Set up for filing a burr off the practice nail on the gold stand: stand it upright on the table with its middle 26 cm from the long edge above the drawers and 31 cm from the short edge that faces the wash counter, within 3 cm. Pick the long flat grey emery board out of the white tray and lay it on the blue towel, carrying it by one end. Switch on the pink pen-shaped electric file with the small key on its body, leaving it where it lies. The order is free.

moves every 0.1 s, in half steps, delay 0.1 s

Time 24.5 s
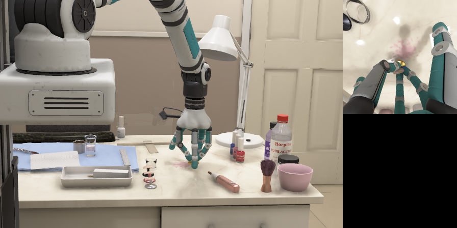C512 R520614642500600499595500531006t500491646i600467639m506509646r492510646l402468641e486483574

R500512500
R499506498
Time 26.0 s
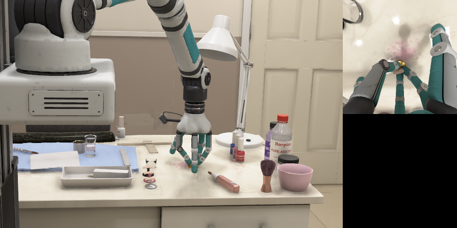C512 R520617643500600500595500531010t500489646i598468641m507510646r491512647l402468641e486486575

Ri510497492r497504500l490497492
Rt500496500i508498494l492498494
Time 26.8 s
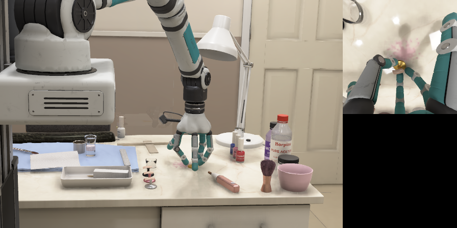C512 R520617643500600500595500531026t500479646i613464629m512517646r488517646l388464629e486486575

R503470490500496500500t500494500m504505500r496505500
R519466468500486500500
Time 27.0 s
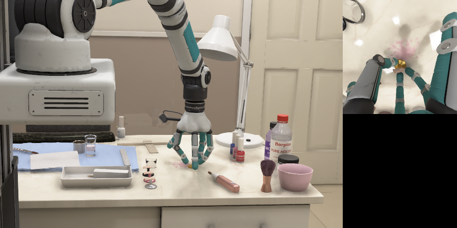C512 R520616643500600500595500532029t500477646i613464629m513518646r487518646l387464629e486485575

R533474445500476500500
R547480426500470500500
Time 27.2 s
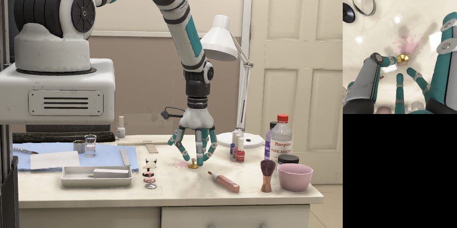C512 R523612639500600500592500538036t500474646i613464629m515521646r485521646l387464629e487481573

R553482417500464500500
R555484413500462500500
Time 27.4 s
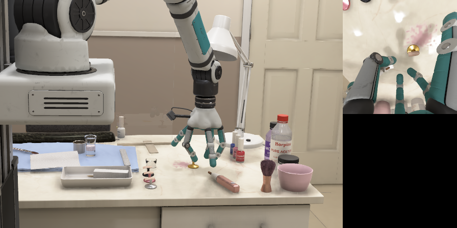C512 R529611630500600500587500549038t500473646i613464629m516522646r484522646l387464629e490476570

R553486414500462500500
R553486414500464500500
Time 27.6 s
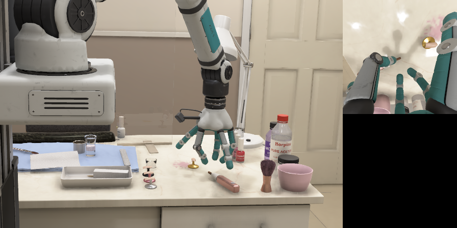C512 R535609621500600500579500561038t500473646i613464629m516522646r484522646l387464629e494471565

R553484414500464500500
R549484422499466498500
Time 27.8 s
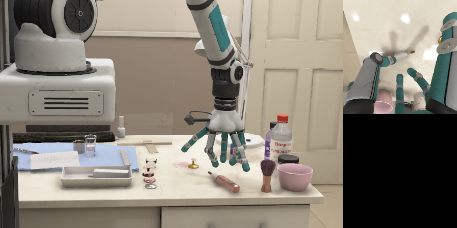C512 R541608612500600501570500572038t500473646i613464629m516522646r484522646l387464629e498468561

R542488433499470498500
R530492450498478501500
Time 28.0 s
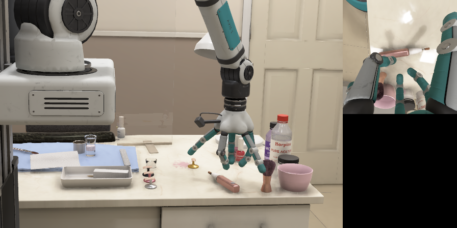C512 R546606603500600501560499580038t500473646i613464629m516522646r484522646l387464629e501465556

R519494468498486501500
R506494485
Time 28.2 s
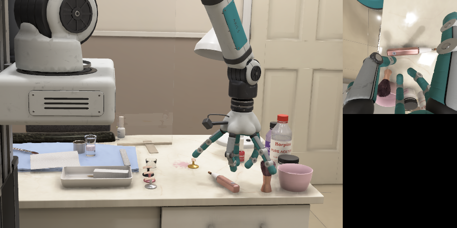C512 R549606599499600500554500584038t500473646i613464629m516522646r484522646l387464629e503464553

R501496494
hold
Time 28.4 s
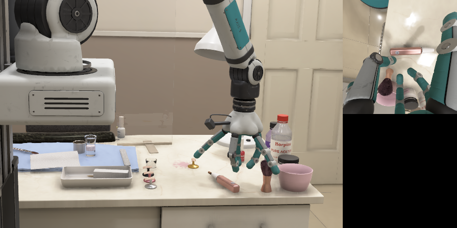C512 R550606598500600500553500585038t500473646i613464629m516522646r484522646l387464629e504463552

hold
hold
R494512502
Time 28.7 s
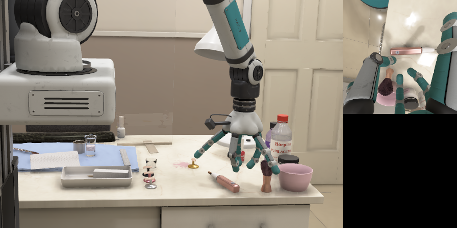C512 R550606598500600500553500585038t500473646i613464629m516522646r484522646l387464629e504463552

R490526507
R490530507
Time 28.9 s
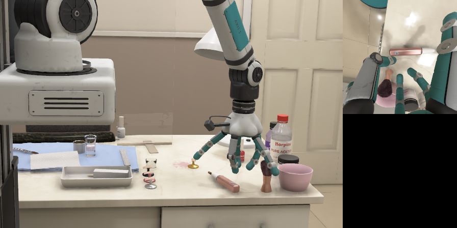C512 R549608598500600500553500585038t500473646i613464629m516522646r484522646l387464629e504464553

R494528505
R498520501
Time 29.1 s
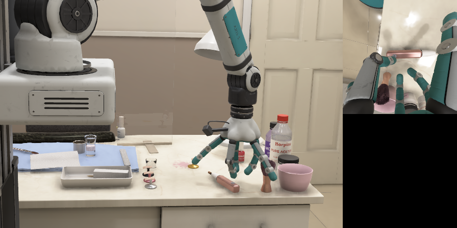C512 R548611599500600500553500585038t500473646i613464629m516522646r484522646l387464629e505467554

R499514498
R498508497
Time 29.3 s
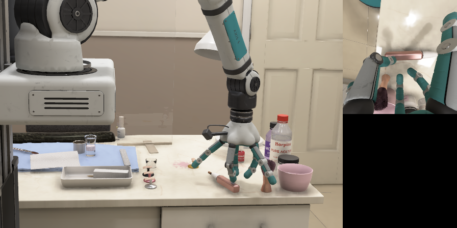C512 R549613599500600500553500585038t500473646i613464629m516522646r484522646l387464629e505469555

R496506498
Rt500499501
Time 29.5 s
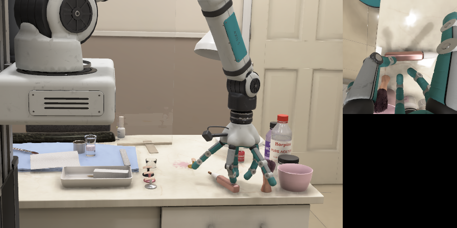C512 R548614599500600500553500585038t500474646i613464629m516522646r484522646l387464629e505470555

hold
R499496498502500499500
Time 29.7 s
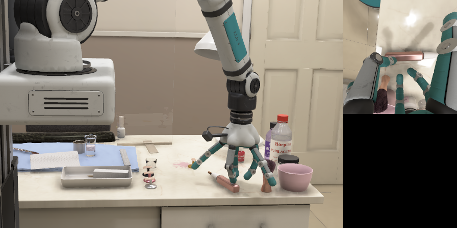C512 R548614599500600500553501585038t500474646i613464629m516522646r484522646l387464629e505470556

R499490498
R498482497t500498501
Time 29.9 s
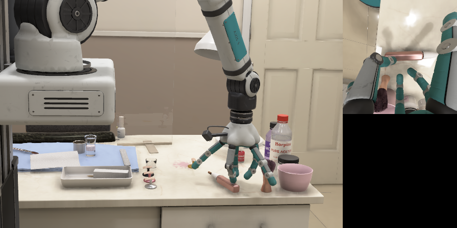C512 R549614599500600500553500585038t500473646i613464629m516522646r484522646l387464629e505470555

R498474497t500499500
R499472498t500501500
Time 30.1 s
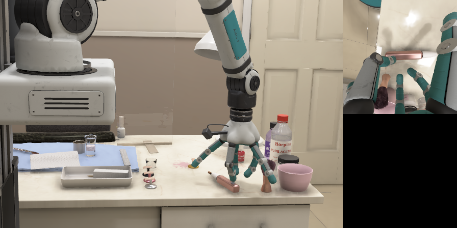C512 R548612599500600500553500585039t500472647i613464629m516522646r484522646l387464629e505468555

R499478498t500501500
R499486498
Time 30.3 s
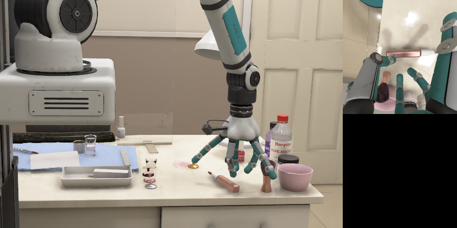C512 R548609599500600500553500585039t500473647i613464629m516522646r484522646l387464629e504466554

hold
hold
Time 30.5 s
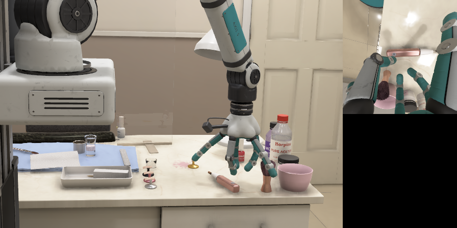C512 R549608599500600500553500585038t500473647i613464629m516522646r484522646l387464629e504465554

hold
hold
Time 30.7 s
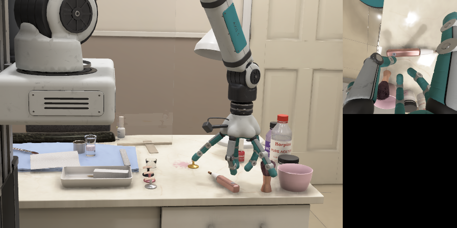C512 R549608599500600500553500585038t500473647i613464629m516522646r484522646l387464629e504465554

R498484497t500497500m502502500r499502500
R498466497t500493500m504505500r496505500
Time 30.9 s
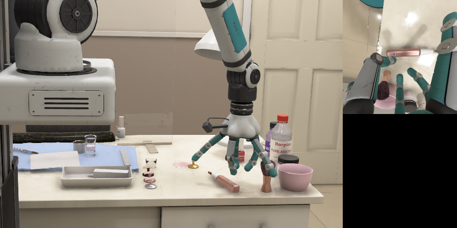C512 R548608599500600500553500585038t500473647i613464629m516522646r484522646l387464629e504465554

R494448495t500490500m506508500r495508500
R489438488t500489499m507509500r493509500
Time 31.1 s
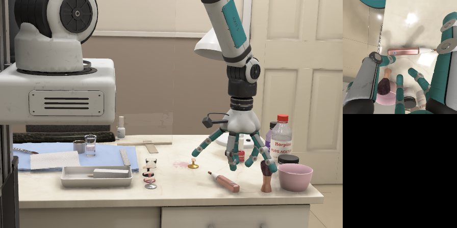C512 R548604599500600500553500585045t500469647i613464629m518525646r482525646l387464629e503463553

R481434482t500489499m507510500r493510500
R477432477t500489500m507510500r493510500
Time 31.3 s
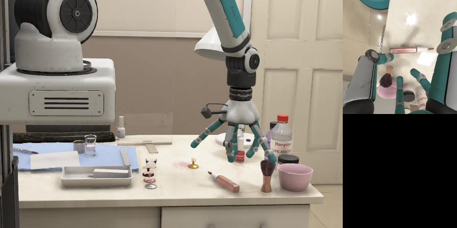C512 R547597598500600500553500585059t500462647i613464629m522530646r478530646l387464629e501458551

R476434475t500489500m507510500r493510500
R479440476t500488500m507510500r493510500
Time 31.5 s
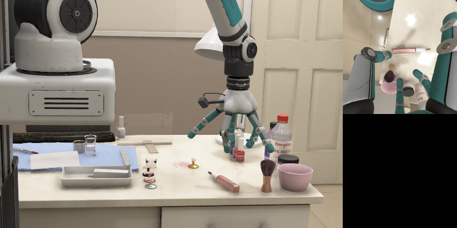C512 R544589595500600500553499585073t500455646i613464629m526536646r474536647l387464629e498451548

R484454482t500488500m507510500r493510500
R489470488t500488500m507510500r493510500
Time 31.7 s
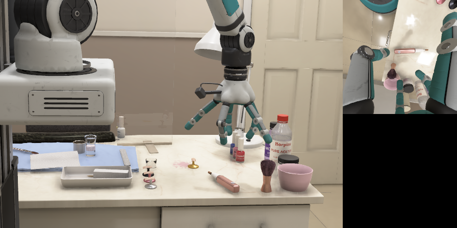C512 R542583593500600500553499585086t500448646i613464629m530541647r470541647l387464629e495446544

R492484493t500489500m507510500r493510500
Rt500489500m507510500r493510500
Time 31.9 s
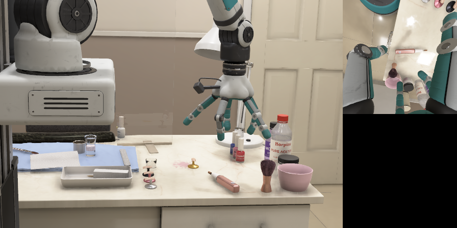C512 R541581592500600500553500585101t500441647i613464629m534547647r466547647l387464629e493443543

Rt500489500m507510500r493510500
Rt500488500m507510500r493510500
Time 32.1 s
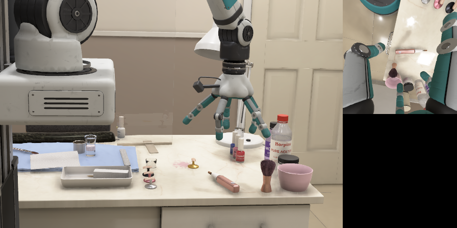C512 R541581592500600500553500585115t500434647i613464629m538553647r462553647l387464629e493443542

Rt500488500m507510500r493510500
Rt500489500m507509500r493509500
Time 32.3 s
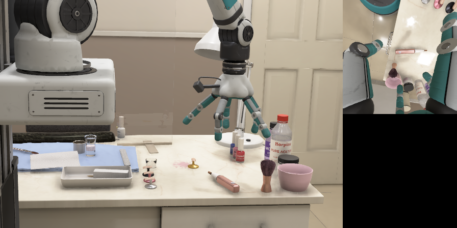C512 R541581592500600500553500585129t500427647i613464629m542559647r458559647l387464629e493443542

Rt500488500m507509500r493509500
Rt500490500m507509499r493509499
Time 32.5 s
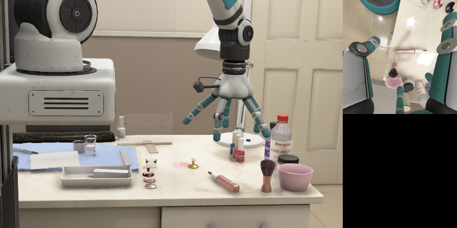C512 R541581592500600500553500585143t500420647i613464629m546564647r454564647l387464629e493443542

Rt500495501m505507500r495507500
Rt500496500m503504500r497504500
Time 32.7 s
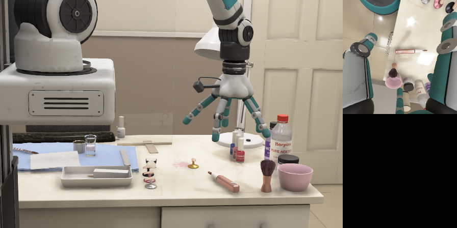C512 R541581592500600500553500585158t500413647i613464629m551570646r449570647l387464629e493443542

hold
hold
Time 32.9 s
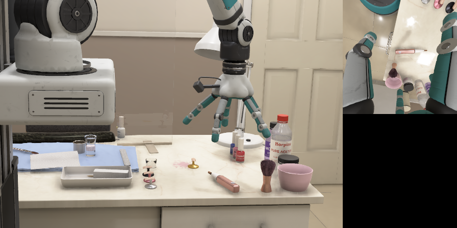C512 R541581592500600500553500585158t500411647i613464629m553573647r447573647l387464629e493443542

hold
hold
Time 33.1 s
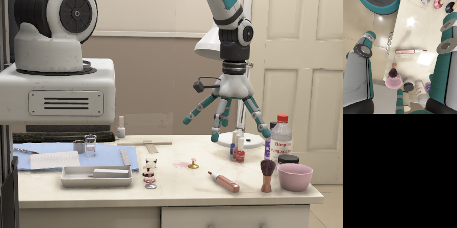C512 R541581592500600500553500585158t500410647i613464629m553573647r447573647l387464629e493443542

hold
hold
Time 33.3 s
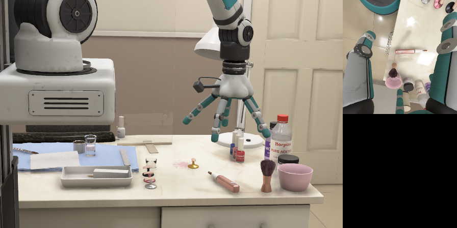C512 R541581592500600500553500585158t500410647i613464629m553573647r447573647l387464629e493443543

hold
hold
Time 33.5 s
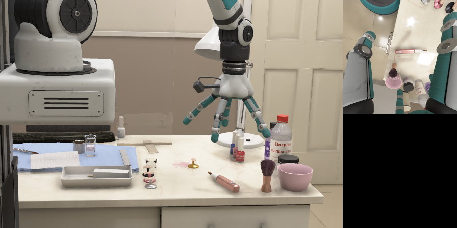C512 R541581592500600500553500585158t500410647i613464629m553573647r447573647l387464629e493443542

done
